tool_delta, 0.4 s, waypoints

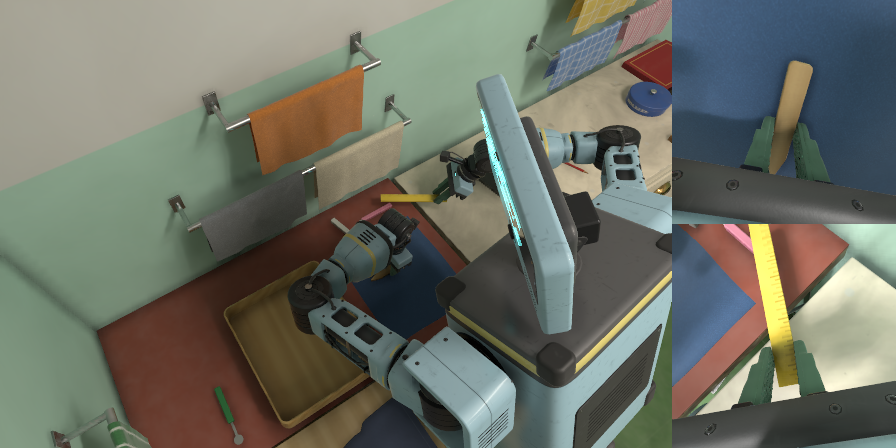R 272 1160 870, -52 86 1, 3 1 100, 23. L 119 1204 652, 0 100 -1, 54 -1 -84, 22. Base. Camera 1220, -3 83 55, 100 3 0

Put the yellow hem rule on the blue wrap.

R500500500500500500491 L500500496500500499512 B500500500
